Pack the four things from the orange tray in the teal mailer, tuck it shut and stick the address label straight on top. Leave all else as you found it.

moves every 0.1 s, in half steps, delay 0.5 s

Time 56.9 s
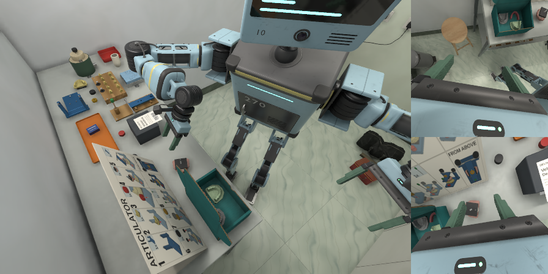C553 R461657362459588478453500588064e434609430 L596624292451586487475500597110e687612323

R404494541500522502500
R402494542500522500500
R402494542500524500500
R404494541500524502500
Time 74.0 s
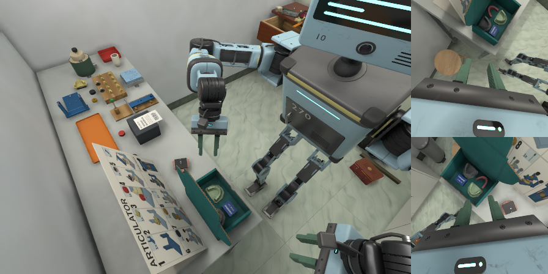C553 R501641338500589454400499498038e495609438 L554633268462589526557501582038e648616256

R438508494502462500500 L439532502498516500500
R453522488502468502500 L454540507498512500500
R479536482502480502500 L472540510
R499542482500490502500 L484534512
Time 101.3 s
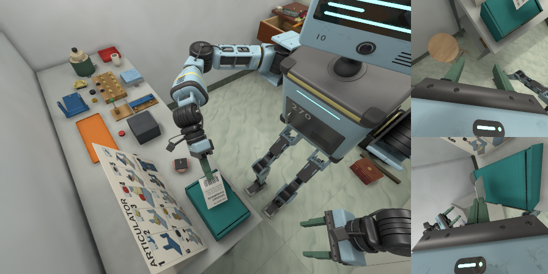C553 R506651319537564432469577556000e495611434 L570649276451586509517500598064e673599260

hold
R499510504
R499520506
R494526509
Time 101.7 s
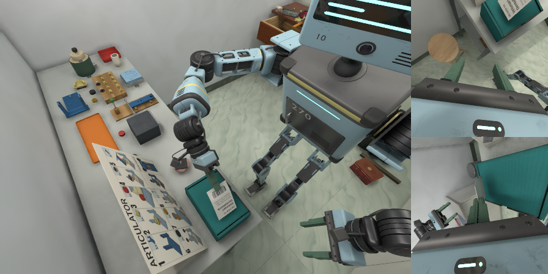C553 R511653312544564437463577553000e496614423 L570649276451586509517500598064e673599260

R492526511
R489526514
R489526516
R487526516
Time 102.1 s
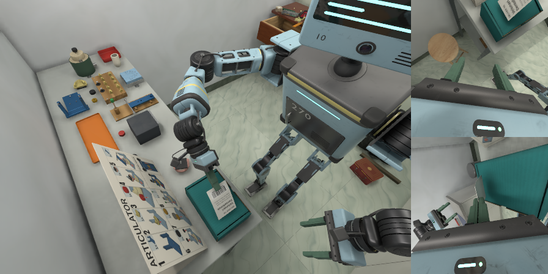C553 R511655313544564437463577553000e496615424 L570649276451586509517500598064e673599260

R489526514
R492530513
R494532509
R495530507
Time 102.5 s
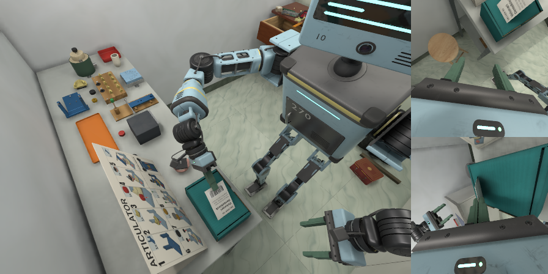C553 R509660316544564437463577553000e496618425 L570649276451586509517500598064e673599260

R495526505500500500510
R498516502
hold
hold
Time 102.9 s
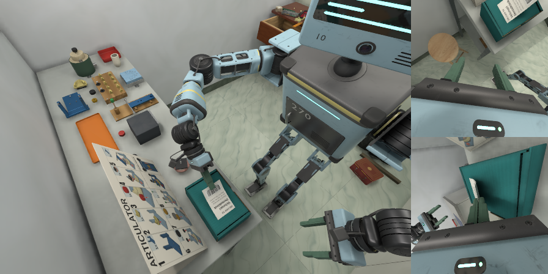C553 R507666319544564437463577553000e496621428 L570649276451586509517500598064e673599260

R498498500
R495492507
R489486514
R487482518
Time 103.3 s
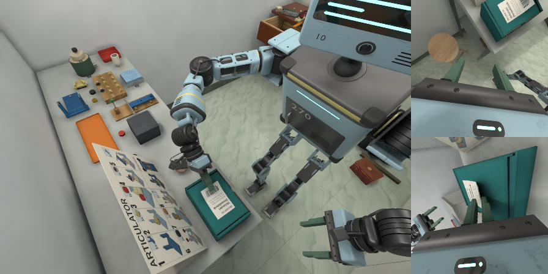C553 R507671320544564437463577553010e496624429 L570649276451586509517500598064e673599260

R489482518
R489482516
R489480514502500502500
R493476503506502511500
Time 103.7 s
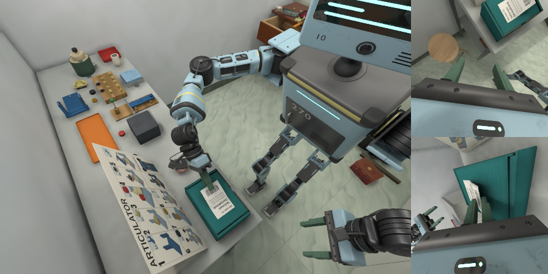C553 R506670320544564437463577553010e496624429 L570649276451586509517500598064e673599260

R502476490513506520500
R512478480515508529500
R514484476519508534500e509424457
R517496472519508534500e515428444
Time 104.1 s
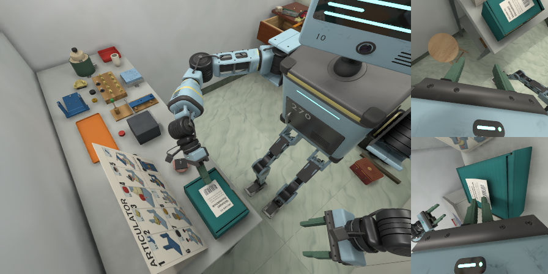C553 R503666324544564437463577553010e495622433 L570649276451586509517500598064e673599260

R519508469519508534500e523434435
R520516465518508536500e531440426
R522518465518508536500
R522518465519508534500
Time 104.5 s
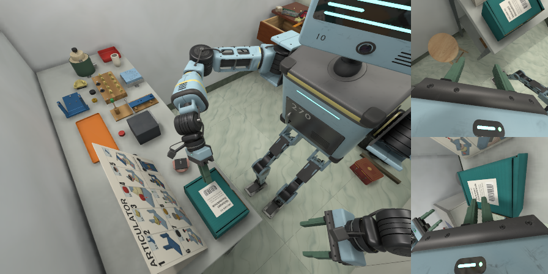C553 R504661322529576442454564561010e495613431 L570649276451586509517500598064e673599260

R522520465519508534500
R522518465519508534500
R522516467519508534500
R519512471515506529500
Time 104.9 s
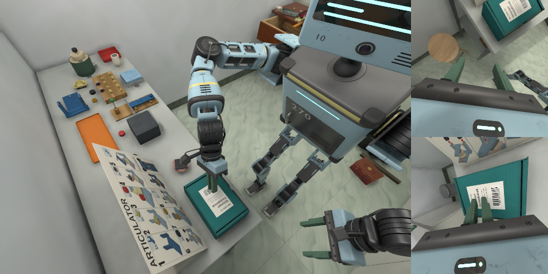C553 R508663315504589454444540572010e500598417 L570649276451586509517500598064e673599260

R516510476512506522500
R506506487508504513500
R503502496
hold
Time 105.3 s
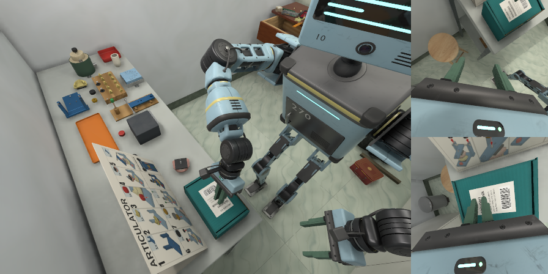C553 R513667307479592468441515580010e510591398 L570649276451587509517500598064e673599260

hold
R497514508
R494526513500498500500
R494526509
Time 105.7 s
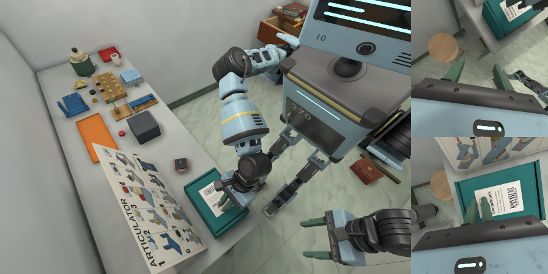C553 R515669303465591476443500582010e520590386 L570649276451586509517500598064e673599260

R497518504
R500516500
R500518500
R500512500
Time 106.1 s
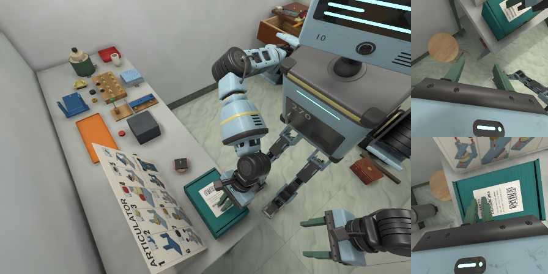C553 R515672304465591476443500582010e519591386 L570649276451586509517500598064e673599260

hold
hold
R500498500
R495488505
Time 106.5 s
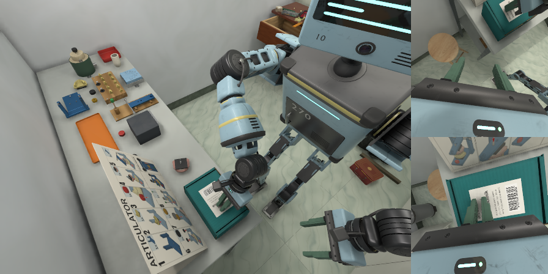C553 R515675305465591476442500582010e519592386 L570649276451586509517500598064e673599260

R480482525
R468488543
R473500538e480482535
R485510520
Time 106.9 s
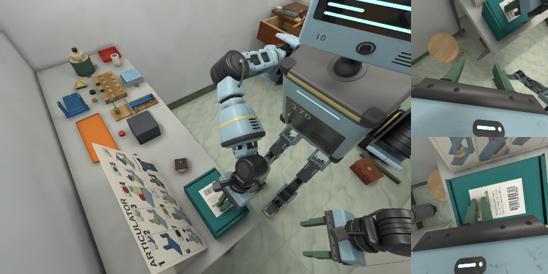C553 R515675305465591476442500582010e519593386 L570649276451586509517500598064e673599260

R495514505
R500516500
hold
hold
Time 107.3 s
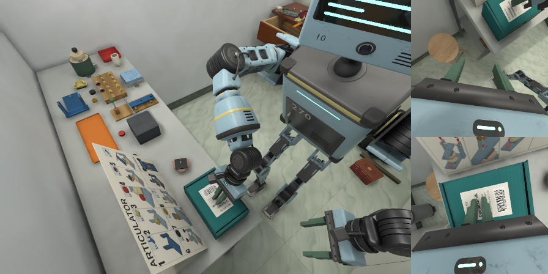C553 R510673312466591475442500582010e515589392 L570649276451586509517500598064e673599260

R500496502
R495488507
R480484525
R468488543
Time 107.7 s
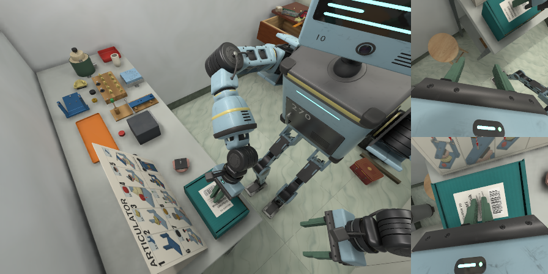C553 R509675312465591476442500582010e514590392 L570649276450586509517500598064e673599260

R474500536
R485510520
R495516507
R500516502
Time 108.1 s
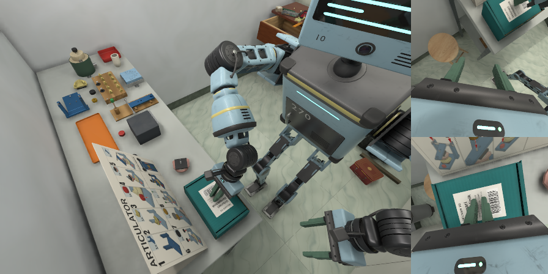C553 R508674314465591476442500582010e514589393 L570649276451586509517500598064e673599260

R500510500
hold
hold
R500478502
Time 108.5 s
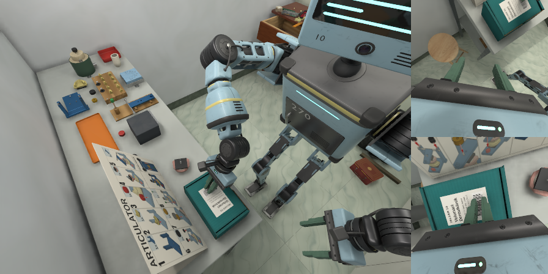C553 R503675320466591476442500582010e510588400 L570649276451586509517500598064e673599260

R499452508500500500540
R493436529500500500540e497454542
R486438557500500500540e489452565
R479446578500500500534
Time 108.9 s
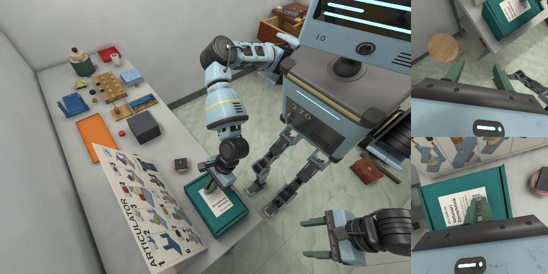C553 R503676320465591476442500582010e510589400 L570649276450586509517500598064e673599260

R477460589e469488600
R474466595e470498607
R474468593e476504608
R480470586e481514600 L500500500
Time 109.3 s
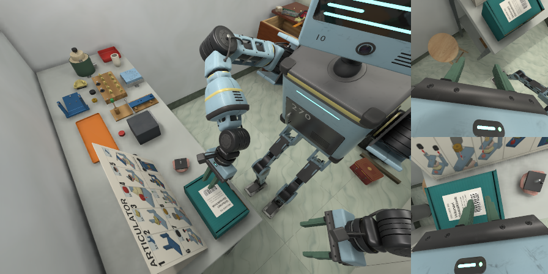C553 R502665325465591476442500582033e510583405 L570649276450586509517500598064e673599260

R481474578
R483476564e493516576
R486482548e494520560
R491492527e497514532
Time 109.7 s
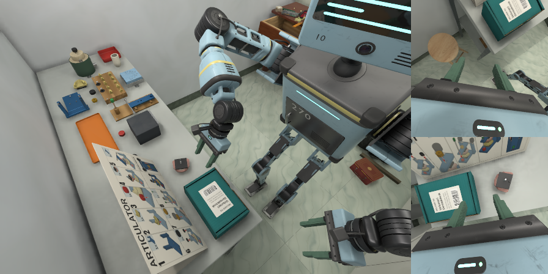C553 R497655347465590475442500581060e503579432 L570649276450586509517500598064e673599260

Re498506510
hold
hold
hold
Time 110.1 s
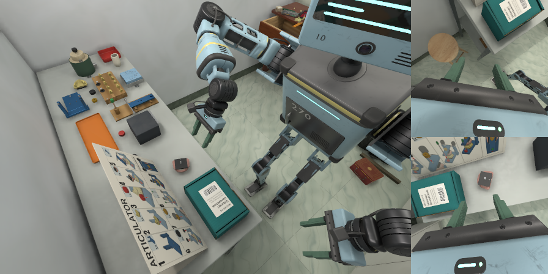C553 R494650360465590475442500581060e502581446 L570649276450586509517500598064e673599260

hold
R500500500
hold
hold
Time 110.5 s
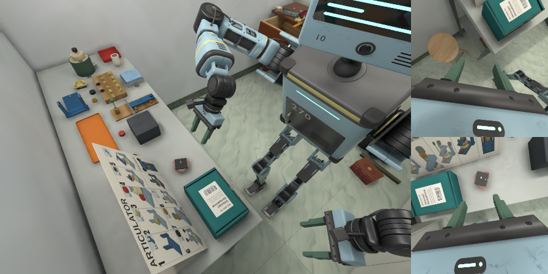C553 R493650362465591475442500581060e501584450 L570649276451586509517500598064e673599260

hold
hold
hold
hold
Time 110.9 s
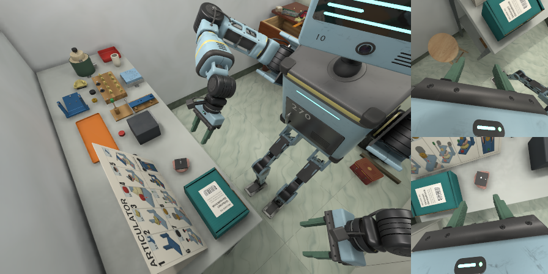C553 R493650363465591476442500582060e501584450 L570649276451586509517500598064e673599260

hold
hold
hold
hold
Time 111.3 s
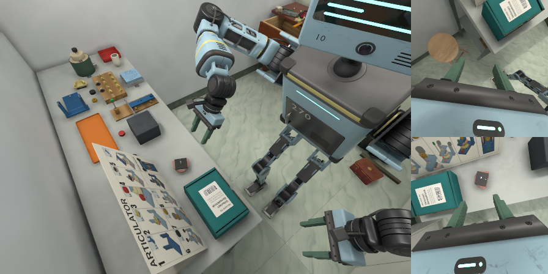C553 R493650363465591476442500582060e501584450 L570649276451586509517500598064e673599260

done
